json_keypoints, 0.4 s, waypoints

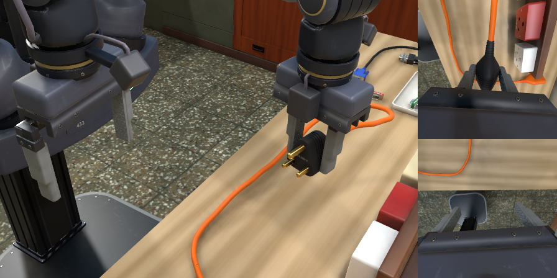R 429 -283 238, 0 0 -100, 0 -100 0, 110. L 623 -78 185, 1 -1 -100, 96 -28 1, 45. Camera 761 -557 585, -42 67 -62, 85 53 0
{"right": {"points": [429.2, -283.2, 358.2, 428.9, -218.0, 238.3, 429.0, -348.0, 238.1]}, "left": {"points": [621.5, -77.2, 304.8, 653.8, -86.9, 185.2, 591.3, -68.9, 184.5]}}

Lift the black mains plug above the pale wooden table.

{"right": {"points": [429.3, -283.1, 358.0, 429.1, -218.1, 238.1, 429.2, -348.1, 238.0]}, "left": {"points": [623.0, -78.1, 320.1, 650.2, -85.5, 200.2, 596.7, -70.2, 200.0]}}
